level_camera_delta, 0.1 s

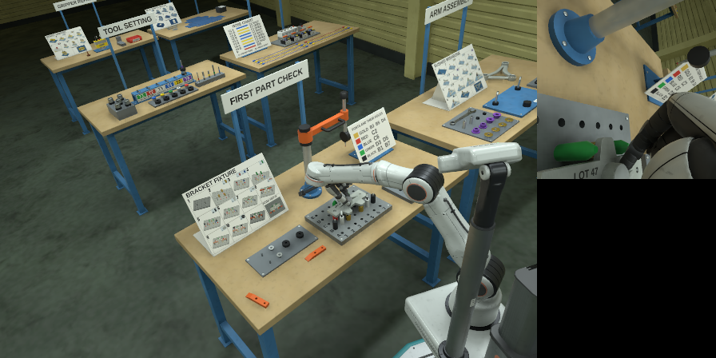R 189 1112 1363, 50 86 -5, 11 0 99, 19, tips 22 39 176, 22 94 178, 9 64 89, -14 61 79, -31 59 72. Base. Camera 1211, -8 57 81, 99 14 0

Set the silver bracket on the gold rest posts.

R500504500500500500485t501529491i504472491m500500500r500500499l501500500
